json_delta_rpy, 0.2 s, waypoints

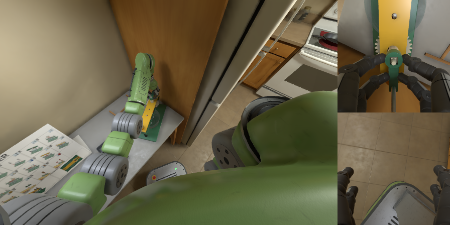R -172 -260 566, -40 -25 -88, -64 76 8, 126, tips 18 -74 147, 18 74 147, -18 74 147, -18 -74 147. L 581 -80 1062, 1 0 -100, 53 85 1, 22, tips 18 19 146, 18 -19 146, -18 -14 146, -18 14 146. Base. Head -20 60. Camera 95 -24 1660, 47 -17 -87, -34 -94 0

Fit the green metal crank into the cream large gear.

{"right": {"position": {"x": -0.2, "y": 0.1, "z": 0.1}, "index": {"index_x": 0.0, "index_y": -0.1, "index_z": 0.0}, "middle": {"middle_x": 0.0, "middle_y": -0.1, "middle_z": 0.0}, "ring": {"ring_x": 0.0, "ring_y": 0.1, "ring_z": 0.0}}, "left": {"position": {"x": -0.4, "y": 0.5, "z": -1.8}, "rotation": {"roll": -0.1, "pitch": -0.1, "yaw": 0.0}, "grip": 0.06, "thumb": {"thumb_x": 0.0, "thumb_y": -17.3, "thumb_z": -7.4}, "index": {"index_x": 0.0, "index_y": 24.8, "index_z": -11.2}, "middle": {"middle_x": 0.0, "middle_y": 23.5, "middle_z": -11.5}, "ring": {"ring_x": 0.0, "ring_y": -23.0, "ring_z": -11.0}}}
